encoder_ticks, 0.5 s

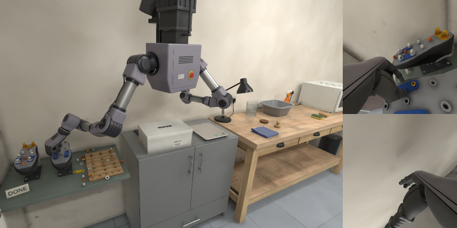R joints -46 18 139 42 64 -153, 237 -423 567, 2 -73 68, 82 40 41, 96, tips 15 -12 123, 26 105 124, 5 106 125, -16 106 122, -40 102 103. L joints -8 34 88 -4 -74 93, 375 594 184, 7 1 -100, -11 -99 -2, 8, tips 15 -31 125, 22 -63 126, 5 -44 74, -11 -40 66, -27 -38 59. Torso joints 658. Base. Camera -784 869 813, 63 -69 -34, -73 -68 3
1519,2249,3635,2525,2777,312,96,15,-12,123,26,105,124,5,106,125,-16,106,122,-40,102,103,1953,2439,3048,2000,1204,3105,8,15,-31,125,22,-63,126,5,-44,74,-11,-40,66,-27,-38,59,658,0,0,2048

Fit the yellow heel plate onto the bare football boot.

1518,2252,3635,2527,2779,311,96,15,-12,123,26,105,124,5,106,125,-16,106,122,-40,102,103,1943,2428,3125,2004,1108,3214,7,15,-30,124,22,-63,126,5,-44,74,-11,-40,66,-27,-38,59,658,0,0,2048
